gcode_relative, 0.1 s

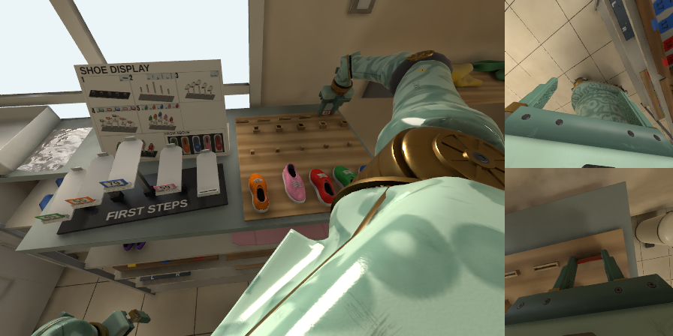R 361 -799 852, 19 -19 -96, -69 -73 0, 45. L 376 166 660, 0 0 -100, 0 -100 0, 110. Base. Head -50 49. Camera 146 -60 1299, 42 -50 -76, -76 -65 0

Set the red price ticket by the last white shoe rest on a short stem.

T1 G91 G1 X0.3 Y-0.1 Z0.7 A0.0 B0.0 C0.0 S4.9
